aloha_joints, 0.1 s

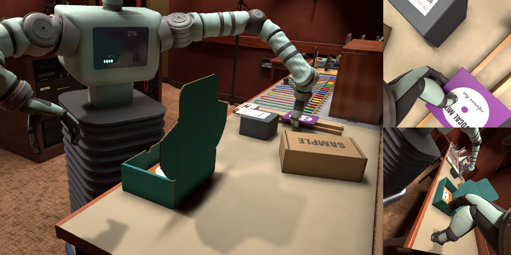R joints 34 81 -24 107 143 -83 -49, 425 -295 983, 16 8 -98, -9 99 6, 62, tips 12 3 104, 18 77 105, 4 76 105. L joints 73 93 -109 77 123 -61 -54, 344 640 849, -31 64 -70, -30 64 71, 18, tips 13 -24 104, 18 -55 106, 3 -54 105. Torso joints 255. Base. Camera 1092 -427 1278, -75 55 -36, 57 82 4
[1.272, 1.625, -1.897, 1.347, 2.144, -1.069, -0.938, 0.23, 0.013, -0.024, 0.104, 0.018, -0.055, 0.106, 0.003, -0.054, 0.105, 0.592, 1.408, -0.419, 1.860, 2.490, -1.448, -0.863, 0.76, 0.012, 0.003, 0.104, 0.018, 0.077, 0.105, 0.004, 0.076, 0.105, 0.255, 0.000, 0.000, 0.000]

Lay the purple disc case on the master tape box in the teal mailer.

[1.302, 1.643, -1.900, 1.376, 2.100, -1.106, -0.886, 0.12, 0.013, -0.026, 0.104, 0.018, -0.049, 0.106, 0.003, -0.049, 0.105, 0.591, 1.408, -0.419, 1.860, 2.490, -1.447, -0.863, 0.76, 0.012, 0.003, 0.104, 0.018, 0.077, 0.105, 0.004, 0.076, 0.105, 0.255, 0.000, 0.000, 0.000]
